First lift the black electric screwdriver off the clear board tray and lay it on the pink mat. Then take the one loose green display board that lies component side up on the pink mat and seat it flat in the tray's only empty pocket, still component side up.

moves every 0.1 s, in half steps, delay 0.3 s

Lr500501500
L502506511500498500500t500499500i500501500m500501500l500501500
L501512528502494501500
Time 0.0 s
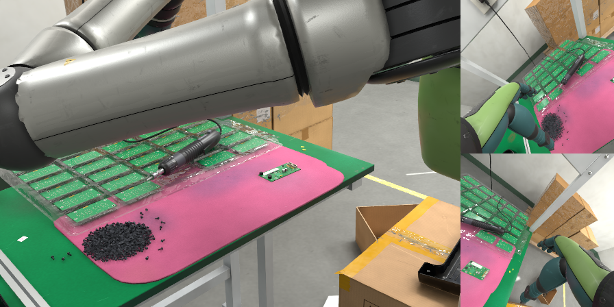C524 R543560539500600500442500581096t515488623i521606624m504606625r487607622l472604602e634548508 L467564460500600500558500419096t515512623i521394624m504394625r487393622l472396602e451541364

L502522550503492502500t500494502i500504501m500504500r500502500l500501501
L503530565504488505500t500497501i500502501m500501500r500501500l500499500
L503536578504486505500t500497501i500503501r500504500l500503502
L505540589505484504500m500501500r500501500l500501500
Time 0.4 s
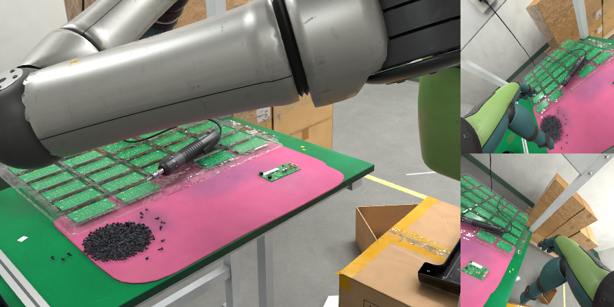C524 R543560539500600500442500581096t515488623i521606624m504606625r487607622l472604602e634548508 L468566465499600500561501421096t515511623i521396624m504395625r487394622l472397602e452542367

L507542593506482505500t500497500i500504500m500505500r500505500l500502501
L506544595505482506500t500497500i500503500r500504500l500501501
L506544595505482506500t500496500i500504500m500505500r500505500l500505503e542510583
L506544595506482505500t500499500i500501500m500501500r500506500l501507503
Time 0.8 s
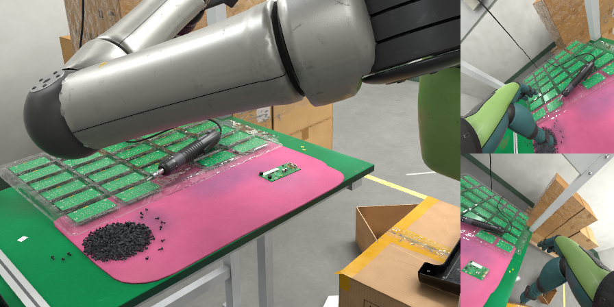C524 R543560539500600500442500581096t515488623i521606624m504606625r487607622l472604602e634548508 L468574483496600503569505428095t515507624i521399626m504397625r488397622l472399604e456547383

L506546595506482505500t500489501i500506501m500503500
L505552592505484506500t500498500i500502500m500503500r500502500l500501500
L505556589505484506500t500497500i500503500m500505500r500504500l500502501
L506560585506486505500t500499499i500501499m500505500
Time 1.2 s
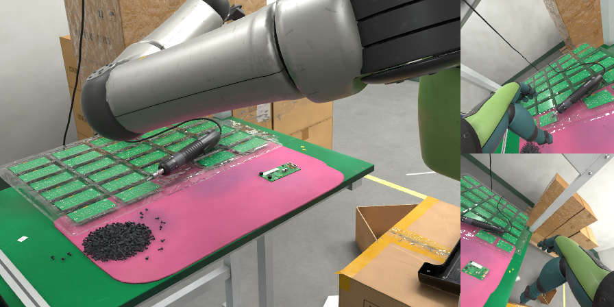C524 R543560539500600500442500581096t515488623i521606624m504606625r487607622l472604602e634548508 L469583503492600505578509438086t515503625i521403626m504402625r488404622l472404607e466550401

L504566574505492504500i500503499m500505500r500505500l500504502
L503570558t500497500i500503500m500505500l500503501
L500564536502498501500t500497500m500501500r500503500l500503501
L499554517t500487500i500507501m500503500
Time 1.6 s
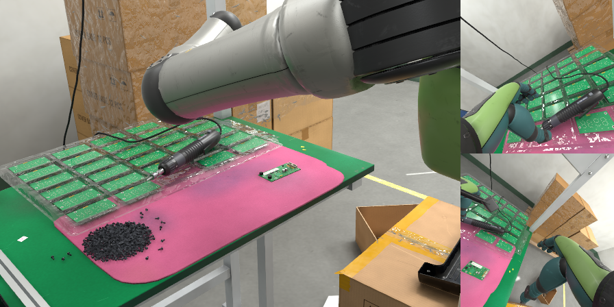C524 R543560539500600500442500581096t515488623i521606624m504606625r487607622l472604602e634548508 L470596523488599507584514447076t515498625i521407626m504407625r488408622l472406607e481552419

L498534506t500498500i500502500
L500518503t500493500i500504500m500504500
Lt500505500i500499499m500501500
hold
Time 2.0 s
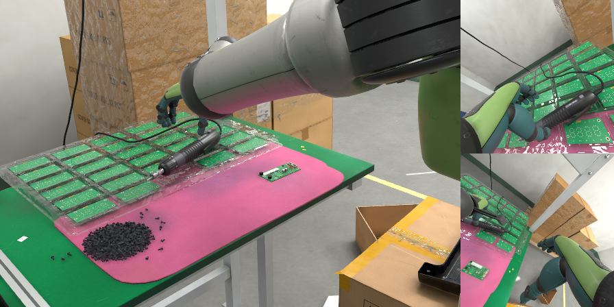C524 R543560539500600500442500581096t515488623i521606624m504606625r487607622l472604602e634548508 L470609529487599507584515448064t515490625i521413626m504411625r488412622l472410609e493554427

hold
Li500499500
Li500502500m500501500l500501500
L497512500t500499500r500503500l500503501
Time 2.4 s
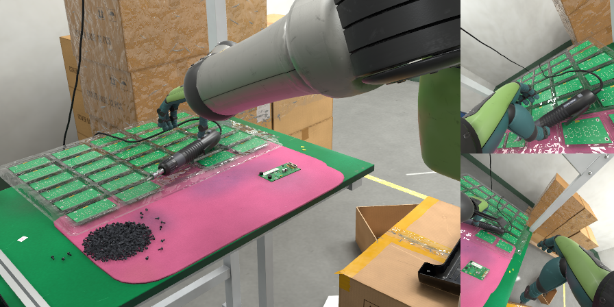C524 R543560539500600500442500581096t515488623i521606624m504606625r487607622l472604602e634548508 L470610530487599508584515448065t515493625i521413625m504413625r488412622l472410609e494555427

L496530502t500491500i500506500m500503500r500507500l500504501e506498505
L498546503t500498500i500503500r500502500l500504500e511496508
L498554503t500496500i500505500m500505500r500505500l500504500e520500513
L499550502t500497500i500504500m500505500r500504500l500503500e526506512
L499538502m500505500l500503500
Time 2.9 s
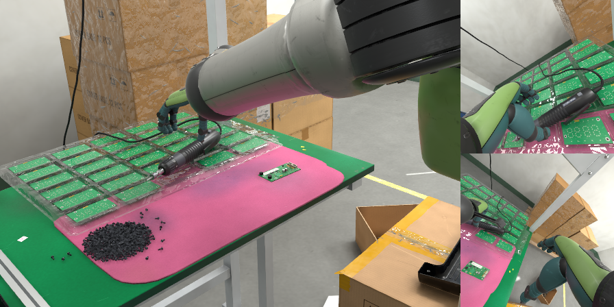C524 R543560539500600500442500581096t515488623i521606624m504606625r487607622l472604602e634549508 L470613530487599508584515448063t515492625i521415625m504414625r488415622l472412609e495555428

L500524500t500499500i500501500m500501500
Lt500490499i500506500m500503500
Lt500499500i500501500m500501500
Lt500493499i500504500m500503500r500504500l500504500
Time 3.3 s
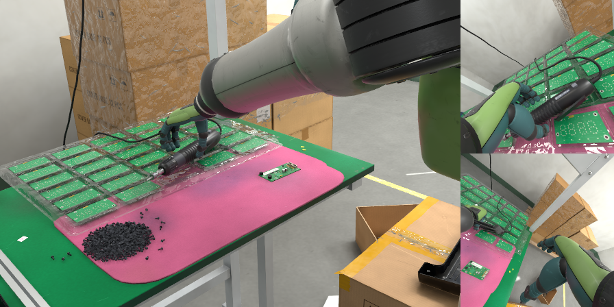C524 R543560539500600500442500581096t515488623i521606624m504606625r487607622l472604602e634548508 L469624530487599508584515448052t515487625i521421625m504419625r488420622l472417610e501555431

Lt501485497i500509499m500507499r500508500l500508500
Lt500496500i500504500m500505500r500505500l500504500
Lt499498501i500504500m500505500r500505500l500504500
Lt499505501i500499500m500504500r500505500l500504500
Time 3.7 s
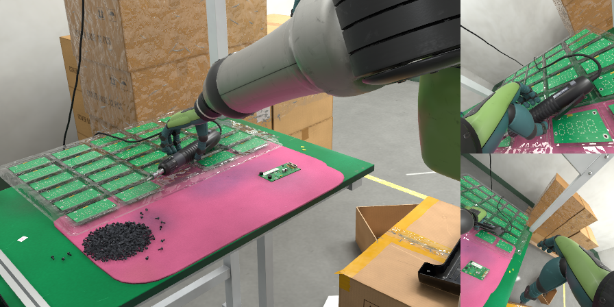C524 R543560539500600500442500581096t515488623i521606624m504606625r487607622l472604602e634548508 L470625530487599508584515448045t515482624i521423625m504421625r488421622l472419609e502556431

Lm500505500
Lt500498499i500501500m499500500r500504500l500505500
Lt501482496i500508499m500503499
Lt503470491i500515497m500506498r500504499l500502500
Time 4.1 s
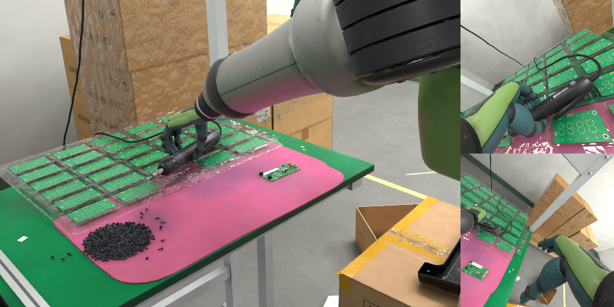C524 R543560539500600500442500581096t515488623i521606624m504606625r487607622l472604602e634548508 L470625530487599508584515448035t515478625i521428625m504428625r488429622l472426609e502556431

Lt504465487i500517495m500509497r500506498
Lt504467488
Lt503467488i499518495m500510497l500501500
hold
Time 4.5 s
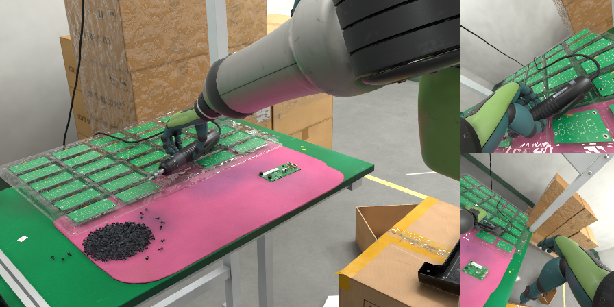C524 R543560539500600500442500581096t515488623i521606624m504606625r487607622l472604602e634549508 L470625530487599508584515448032t515476624i521429625m504429625r488430622l472431609e501556431

hold
L500498500
L498484499
L501464496
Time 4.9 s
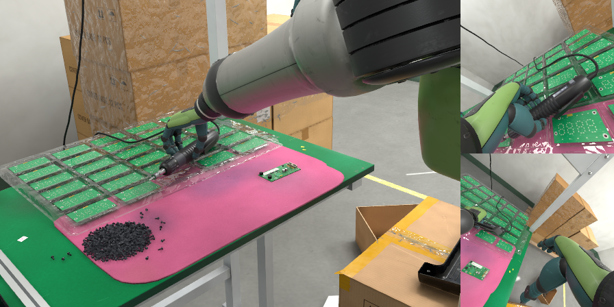C524 R543560539500600500442500581096t515488623i521606624m504606625r487607622l472604602e634548508 L470625530487599508584515448030t515475624i521430625m504430625r487431621l472432609e501556431

L506448482500498500500e442486473
L512448464501496498500e428488460
L520462437500496500500
L526478417500496500500
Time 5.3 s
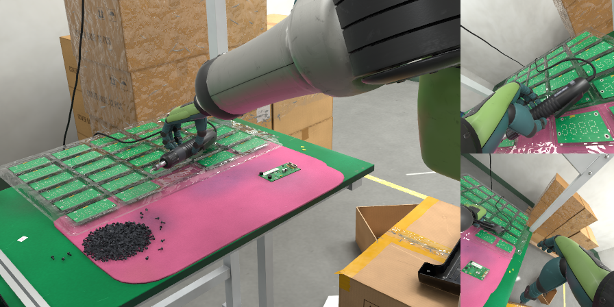C524 R543560539500600500442500581096t515488623i521606624m504606625r487607622l472604602e634549508 L470620529487599508584515448029t516474624i521430625m503430625r487432621l472432609e498555429

L530494405498496499500t502477490i500513496m501509498l500505500
L530504405498496499500t501490496r500501500e449518436
L529506409498494499500t498518508i500493503m500496503r500499502l500502500e459514441
L518504443t498514508i500497503m500499503r500502502l500505500e477508465
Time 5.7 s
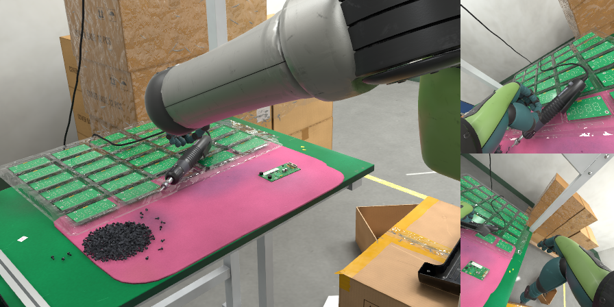C524 R543560539500600500442500581096t515488623i521606624m504606625r487607622l472604602e634549508 L475613514487599508586516451000t517450616i520442622m504439622r488436620l472432609e482556418

L507502480t499511506i500498502l500506500
L501502498t500501502i500503501m500503501r500505500
Lt500497501i500505500m500505500r500506500l501506500
L500500500500500500500t500497500i500505500m500505500r500506500l501506500
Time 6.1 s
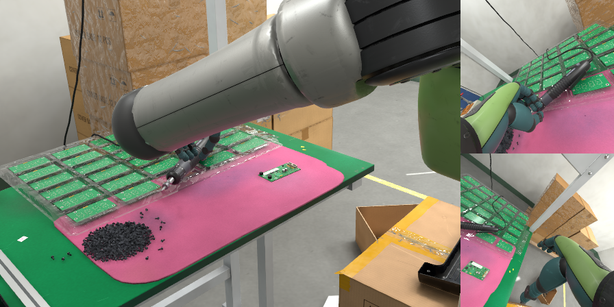C524 R543560538500600500442500581096t515488623i521606624m504606625r487607622l472604602e634549508 L480613499487599508587515454009t515462623i521437625m504439625r488437622l472438610e473559406

Lt500496500i500506500m500505500r500506500
Li500505500m500505500r500506500
Lt500501500i500503500m499500500r500500499l500498500
L497500510498498499500t500509500i500494500m500493500r500492499l500492500
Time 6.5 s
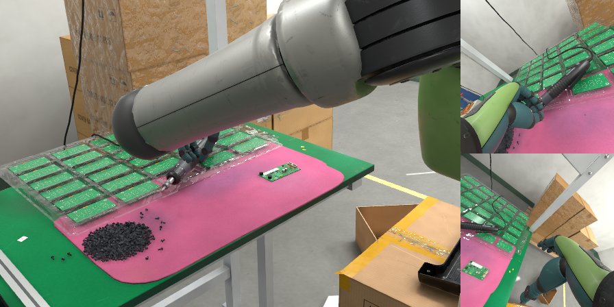C524 R543560539500600500442500581096t515488623i521606624m504606625r487607622l472604602e634549508 L480613499487599507587515454001t515460624i521443626m504444625r488444622l473446610e473559406

L491498526500494497500t500509500i500491501m500493500r500491500l499491500
L488494539498492496500t500505500i500496500m500496500r500495500l500494500
L487494543498492496500r500501500
L486496545499492494500t500504500i500497499m500495500r500496500l500495500
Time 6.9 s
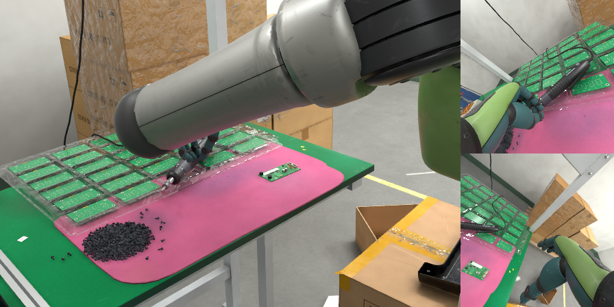C524 R543560538500600500442500581096t515488623i521606624m504606625r487607622l472604602e634548508 L479613501488599507588514455005t515463624i521443626m504443625r488442621l473442610e474559406

L486496545499490494500t500504500m500496500r500497500l500497500
L485494546496490495500t500505500i500495500m500495500r500494500l500495500
L486496545496492495500t500502500m500499500r500498500l500499500
L488496539498492496500t500505500i500495500m500495500r500495500l500494500
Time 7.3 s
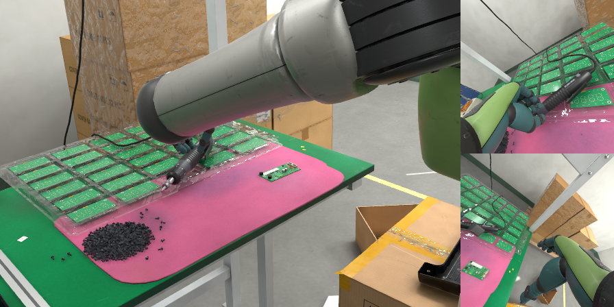C524 R543560539500600500442500581096t515488623i521606624m504606625r487607622l472604602e634548508 L476612510491600505591510461014t515467624i521439625m504438625r488438621l472436610e479557414

L490496533500492497500t500510500i500490500m500490500r500490500l500490500
L492496524t500515500i500486500m500485500r500485500l500487500
L496500512500498500500t500518500i500483500m500484500r500484500l500483500
L498500503t500515500i500486500m500486500r500486500l500486499
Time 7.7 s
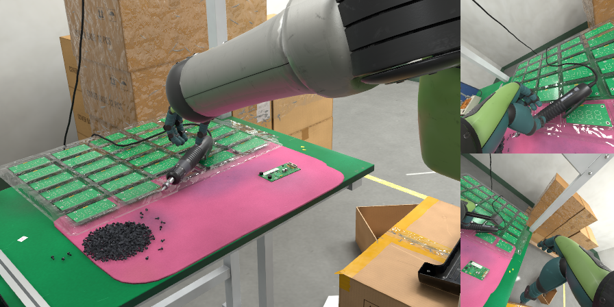C524 R543560539500600500442500581096t515488623i521606624m504606625r487607622l472604602e634548508 L473612519495600502594505467024t515472624i521433626m504434625r488433621l472431610e488554424

hold
hold
hold
L499518502500502500500t500498500m500501500r500501500l500501500
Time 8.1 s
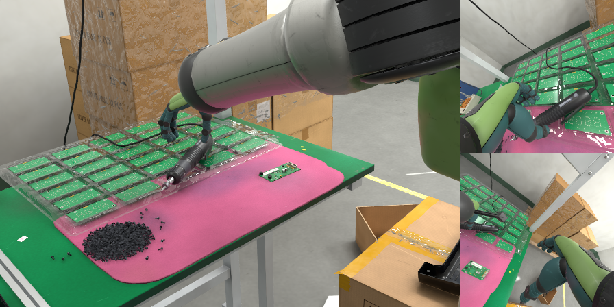C524 R543560539500600500442500581096t515488623i521606624m504606625r487607622l472604602e634548508 L472611522495600501595505468062t515491625i521415626m504415625r487414622l472412609e492552428

L496538502t500495500i500501500r500505500l500505500
L496550502500502500500t501484499i500507500m500504500r500506500e515508507
L496556502t500496500i500504500m500505500r500504500l500505500e517502508
L496544502t500497500i500504500m500505500r500505500l500504500e518504509
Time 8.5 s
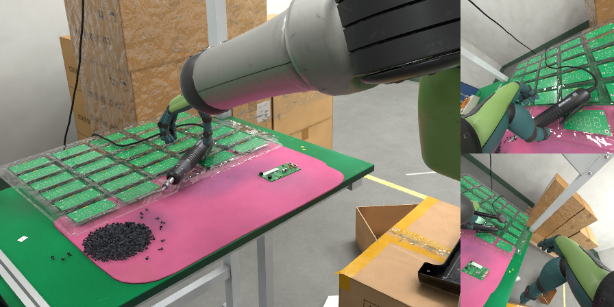C524 R543560539500600500442500581096t515488623i521606624m504606625r487607622l472604602e634549508 L472614522495600501594505467065t515493624i521413626m504413625r487413621l472412609e493553428

L500532500t500501500i500500499m500502500
L500518500t500491499i500504499l500501500
Lt499500500i500502500m500502500
Lt500495499i500504500m500503499
